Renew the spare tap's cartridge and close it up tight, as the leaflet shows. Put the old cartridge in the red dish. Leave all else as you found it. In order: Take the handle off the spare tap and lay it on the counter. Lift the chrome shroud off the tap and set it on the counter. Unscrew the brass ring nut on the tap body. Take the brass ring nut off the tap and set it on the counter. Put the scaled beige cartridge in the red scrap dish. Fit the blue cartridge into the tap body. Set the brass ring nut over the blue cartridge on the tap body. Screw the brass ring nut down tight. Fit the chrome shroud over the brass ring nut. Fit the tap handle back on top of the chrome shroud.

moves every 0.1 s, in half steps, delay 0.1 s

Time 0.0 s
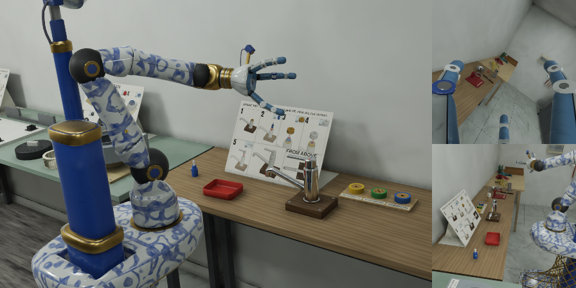C519 R539585611593507463463498407142t500418647i571541647m429541647e410559599

hold
Rt500506500i495497500m505497500
R501502501t500512500i490494500m510494500
Rt500511500i490494500m510494500
Rt500509499i491495499m509495499
Rt500506500i491495500m509495500
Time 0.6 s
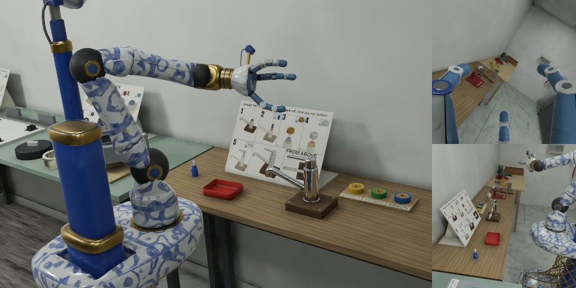C519 R539585611593507463463498407123t500430647i560535647m440535647e410559600

Rt500505500i490495500m510495500
Rt500506500i490494500m510494500
Rt500507500i490494500m510494500
R504498504500498500500t500508500i490494500m510494500
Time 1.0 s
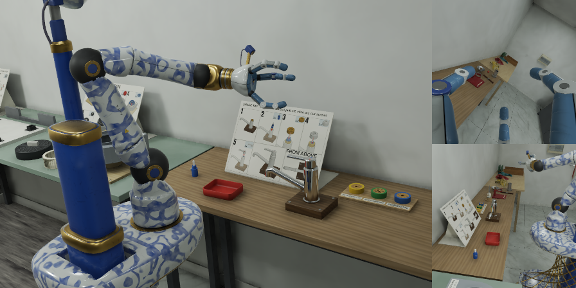C519 R539585611593507463463498407099t500438647i548528647m452528647e410559600

R516496521504492499500t500508500i490494500m510494500
R539492552510480496500t500508500i490494500m510494500
R564490587515466496500t500508500i496497500m504497500e541484518
R580496622520452500500t500508500i496498500m504498500e557482525
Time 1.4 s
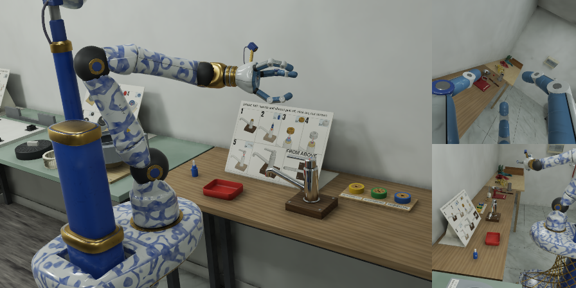C519 R544584618596507472472503404075t500448647i537521647m463521647e413558600

R586510650526442508500t500511500e573480529
R583532670527436521500t500504499i492495498m508495498e587482534
R573562674527434535500t500516496i478487492m522487492e598486540
R555594665523438551500t500501500i499500500m501500500e607494542
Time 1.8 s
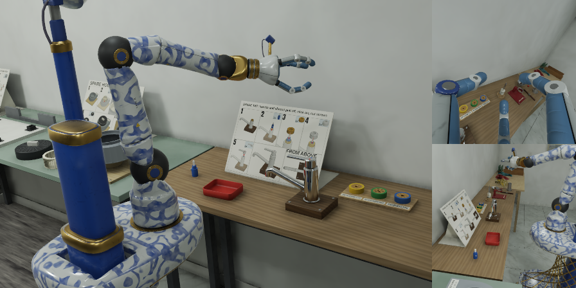C519 R562589651597518513509521403059t500458646i530517646m470517646e428554607

R533626638514448566500t500500501i507505502m492505502
R516646602503462575500
R501654565491478581500i506503501m494503501
R492654523481494579500e601528545
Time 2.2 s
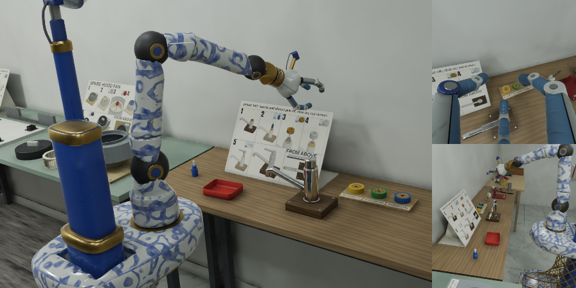C519 R567617677570557543525538411060t500461646i532519646m467519646e451554616

R488642483473508571500e592532537
R489618456468516558500e580532533
R491590452468518547500e563530530
R492564456474518533500e547526523
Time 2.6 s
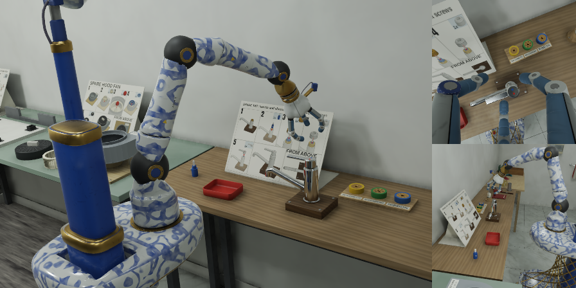C519 R564645673537589525503526404062t500461646i534519646m466519646e469560625

R495540468481514520500e530518515
R497518483
hold
hold
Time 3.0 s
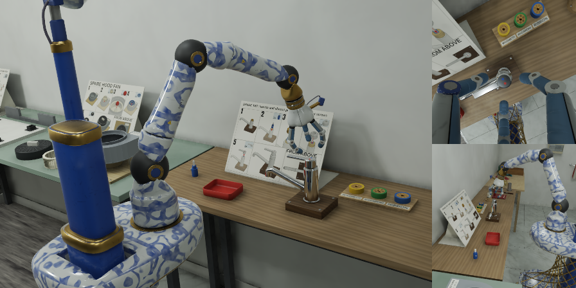C519 R563653667527596513492515401062t500461646i534519646m466519646e476564628

hold
R501516501499500501500t500503500i497499500m503499500
R501536501t500505500i496498500m504498500
R501550501i496498500m504498500
R500554500t500505500i496498500m504498500
